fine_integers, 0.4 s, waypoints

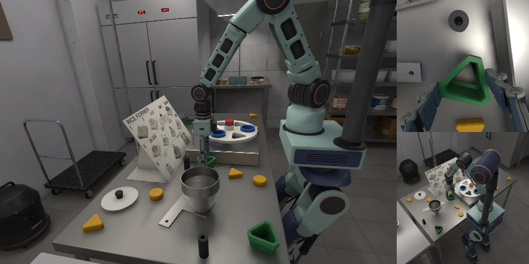R 412 98 68, 0 0 -100, 4 -100 0, 70. Base. Camera 257 839 502, 22 -90 -38, -98 -21 -6
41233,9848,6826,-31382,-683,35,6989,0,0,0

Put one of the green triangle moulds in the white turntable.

40439,6810,15211,-31399,206,-16,6015,-13,-18,-1
